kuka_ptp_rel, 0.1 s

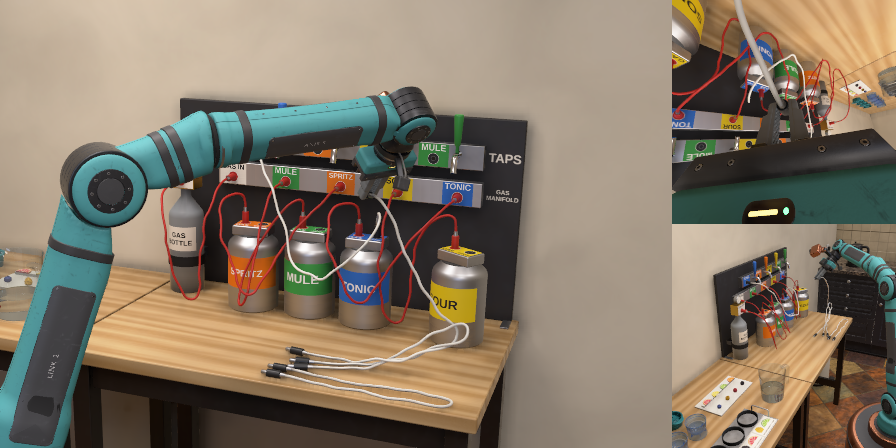R joints 64 13 72 41 94 -94, 508 -583 1131, 59 29 -75, -52 85 -7, 14. Camera -1216 -551 1493, 97 2 -24, 2 -100 3

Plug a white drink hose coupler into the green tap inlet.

PTP_REL {A1 0.18, A2 0.24, A3 -2.42, A4 -0.27, A5 -0.95, A6 3.97}
GRIP(0.4)
